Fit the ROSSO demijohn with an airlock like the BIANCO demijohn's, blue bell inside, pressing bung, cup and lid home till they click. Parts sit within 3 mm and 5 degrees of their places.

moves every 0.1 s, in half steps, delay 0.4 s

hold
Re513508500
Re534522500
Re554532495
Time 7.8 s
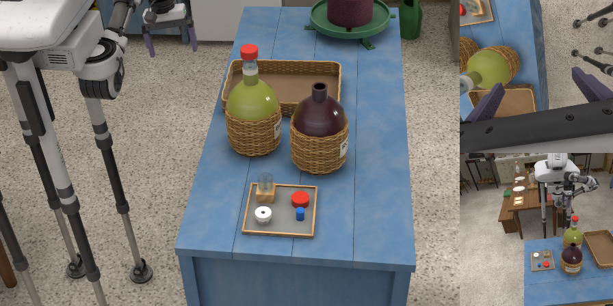C540 R444743645511599488401512504110e409724728

Re544528497
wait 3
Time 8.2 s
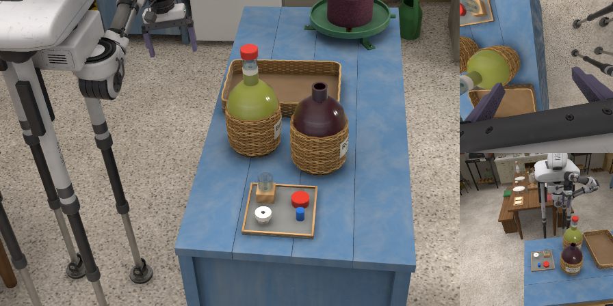C540 R444743645511599488401512504110e412726728

hold
hold
B501497500
B502493500
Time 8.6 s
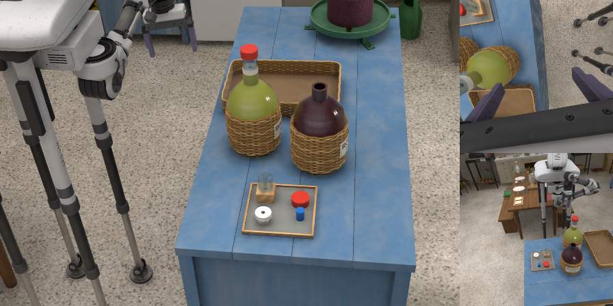C540 R444743645511599488401512504110e418730727

B503487500
B505482500
B507478500
B508474500
B508470500
B509465500
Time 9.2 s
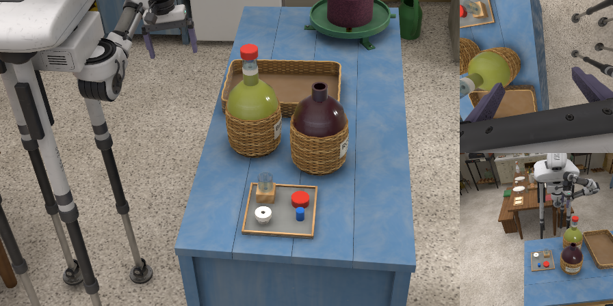C540 R444743642511599488401512504110e418730725

B511462500
B512460500
B512458500
B512456500
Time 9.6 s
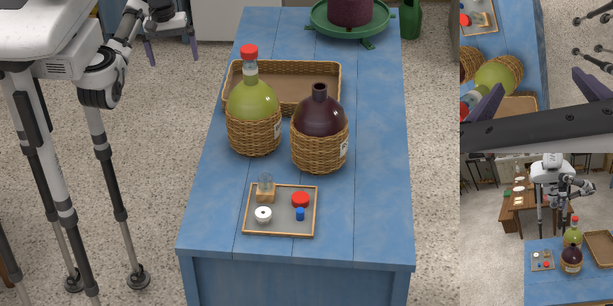C540 R445743632511599488401512504110e419730714

B512455500
B513454500
B513454500
B513455500
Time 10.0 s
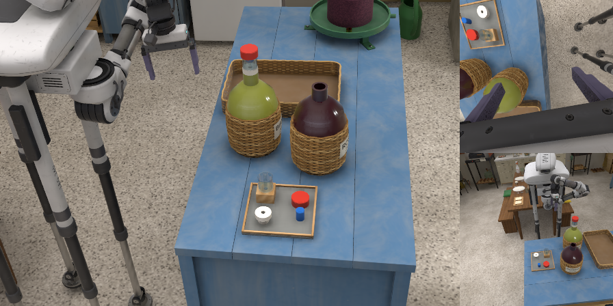C540 R447743615511599488401512504110e420729697

B512456500
B512458500
B511460500
B511463500
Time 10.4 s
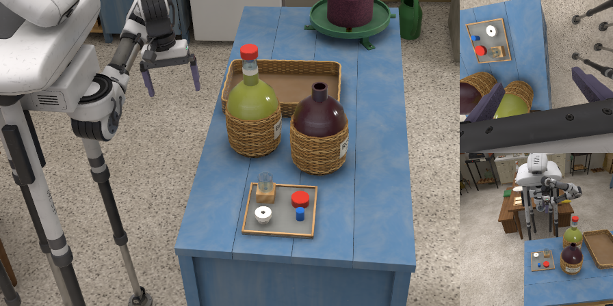C540 R448743595511599488401512504110e422729677

B510466500
B509470500
B507474500
B506479500
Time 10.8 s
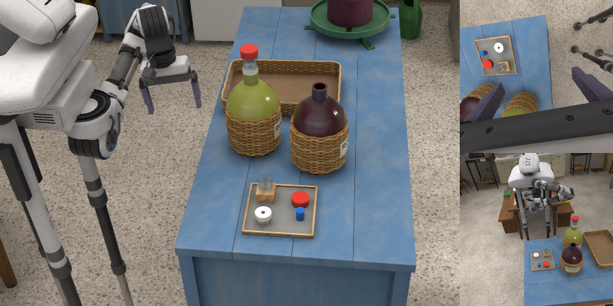C540 R449743579511599488401512504110e423729659

B505483500
B503488500
B502493500
hold
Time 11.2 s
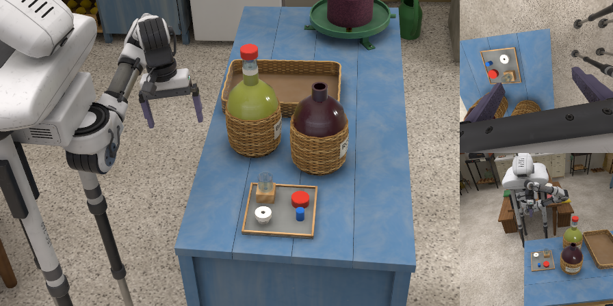C540 R451743564511599488401512504110e424729646

hold
hold
hold
hold
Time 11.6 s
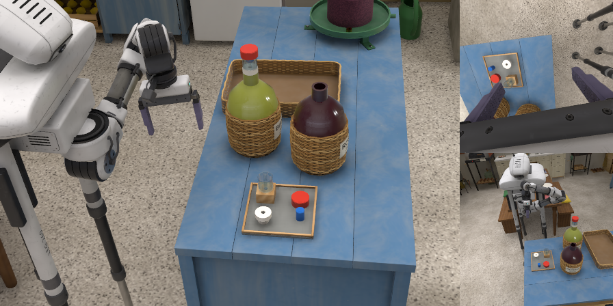C540 R451743558511599488401512504110e425729640

R511516499498490499460e476494506
R524532499494478498460e454488511
R538552501493466496460e450496516
R548568501489456494500
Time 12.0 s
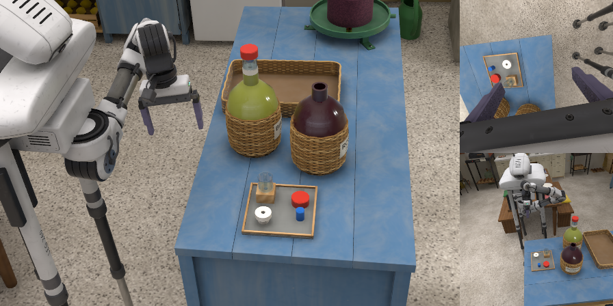C540 R451743558511599488401512504110e425729640

R558582499487448494460e484528516
R562586500485442493461e494532513
R565588500485442493500e492520509
R566590503486440491500e491508505
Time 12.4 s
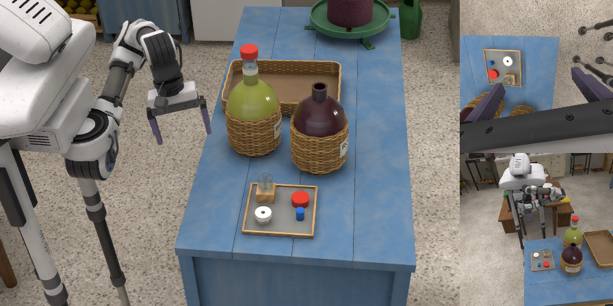C540 R456750558515598487402513486101e418728642

R566590503488440493500
R566590503486440491500
R566590503486442491500
R564590504486442491500
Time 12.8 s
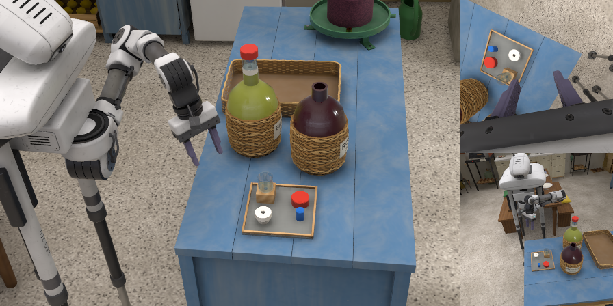C540 R469768558525596485415514448055e415733645

R564588504486440491500
R564588504486440491500e557516485
R560582503488444493500
R553574502488452493500
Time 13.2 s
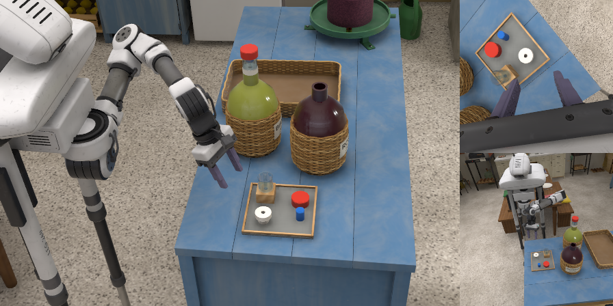C540 R482787558535593488444511418055e417732644

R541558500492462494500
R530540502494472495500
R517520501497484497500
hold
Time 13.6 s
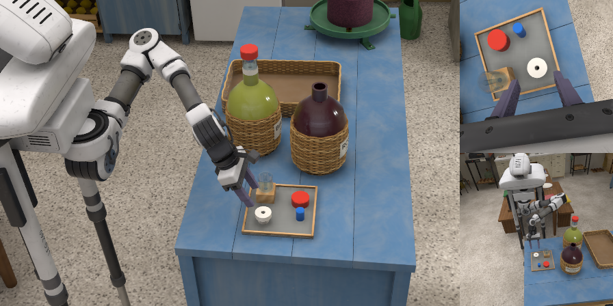C540 R493802559542591494477505403055e427735641

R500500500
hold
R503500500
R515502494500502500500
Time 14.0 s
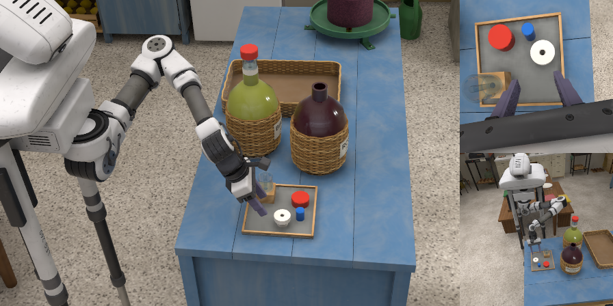C540 R499811559545589499498500400055e435739639

R530504486500504500500
R546506479498506499500
R555506475500506497500
R550504477
R538504482501504498500
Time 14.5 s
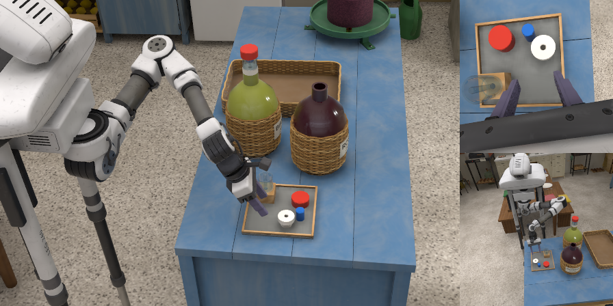C540 R500811559545589499498500400055e436740639

R520502491
hold
hold
hold
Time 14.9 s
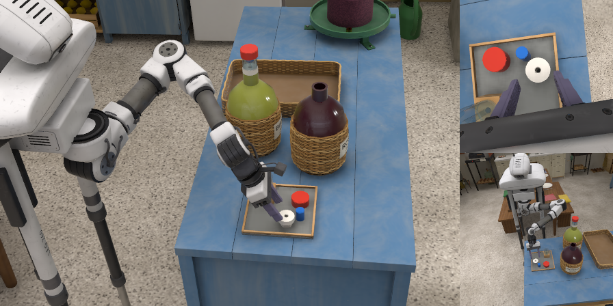C540 R509812555546589497494500400055e444742635

R503510500
R506520499
R507526501
R507522501
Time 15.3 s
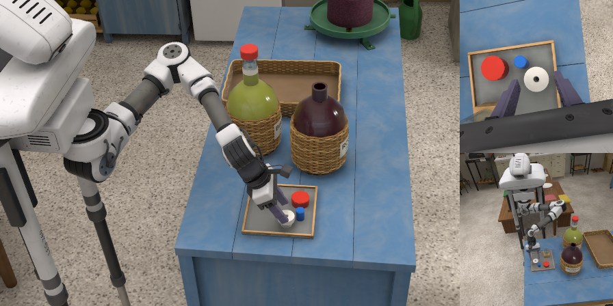C540 R513813553546589497493500400055e446742633

R504514501
hold
hold
R500500500500500500491
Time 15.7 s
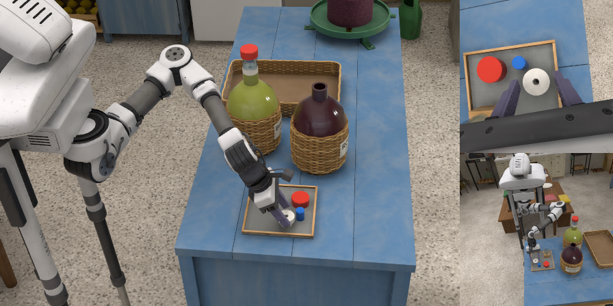C540 R514817553546589497493500400055e447744633

hold
hold
R499500502500500500491
hold
R500500500500500500491
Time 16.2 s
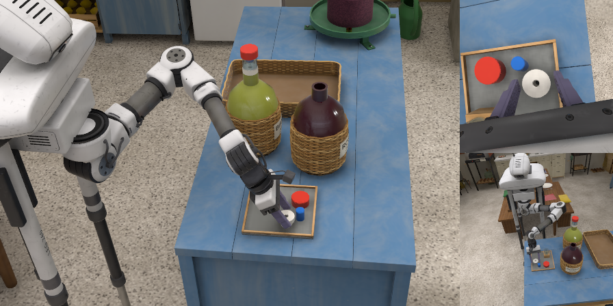C540 R515818553546589497493500400055e447745633

hold
hold
hold
hold
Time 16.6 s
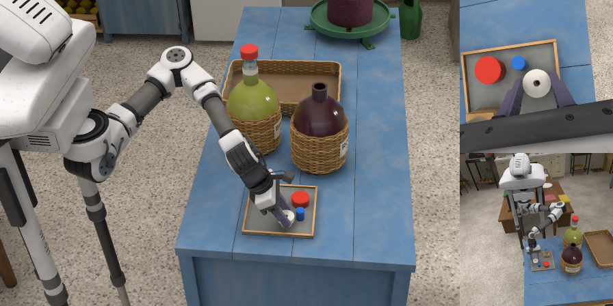C540 R515818553546589497493500400042e447745633

R500480500
R499456502
R495428512500494500500
R492412522500486500500
R490400534499480502500
R488396542499476502500e463472513
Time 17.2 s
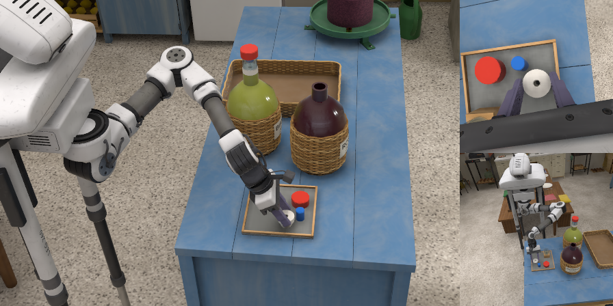C540 R515817553546589497493500400042e447745633

R492398553500470500500e464480515
R500402560500468500500e470478508
R513406566500468500500e481490507
R521412572500468500500e488496505
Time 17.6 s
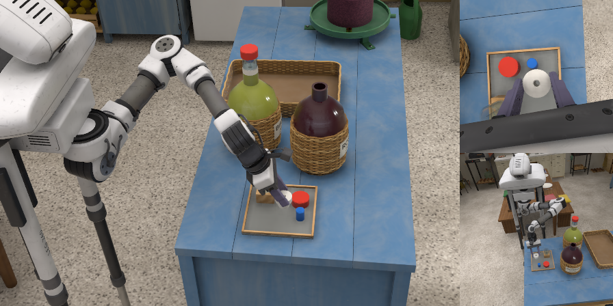C540 R513800558546589501501500400042e441736634

R531422578500470500500
R539426582500474500500
R543432583500476500500
R546436585501476498500
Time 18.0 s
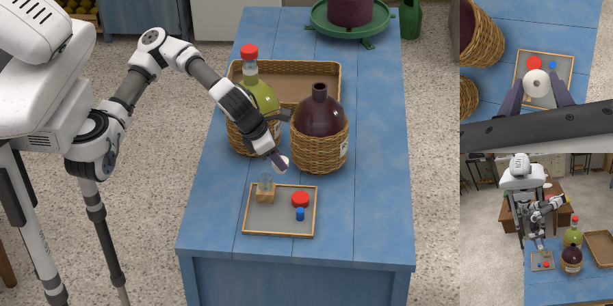C540 R513779570545589510522500403042e435732637

R549440585501476498500
R552442585501476498500
R548446579501478498500
R544450573501480498500e525496482
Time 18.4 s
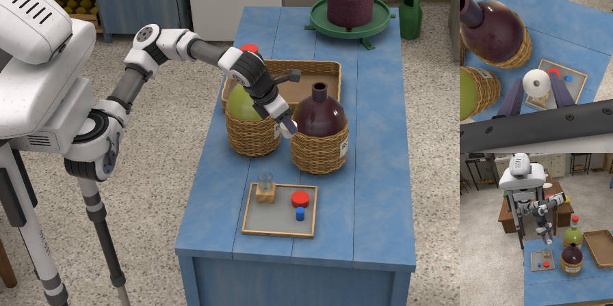C540 R521764586542589518541499409042e432729636

R534462557500482500500e531512487
R526476540500486500500e527512489
R515488520
R505494507
